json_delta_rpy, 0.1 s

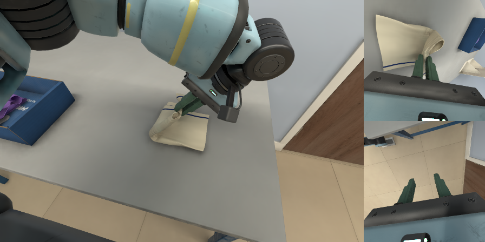R 466 -289 152, 1 0 -100, 100 0 1, 46. L 510 87 78, -1 63 -77, 1 77 63, 8. Base. Head 14 50. Camera 234 19 369, 62 16 -77, 24 -97 0

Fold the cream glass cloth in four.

{"left": {"position": {"x": -0.2, "y": -6.8, "z": -4.6}, "rotation": {"roll": 1.0, "pitch": -0.2, "yaw": -0.1}}}
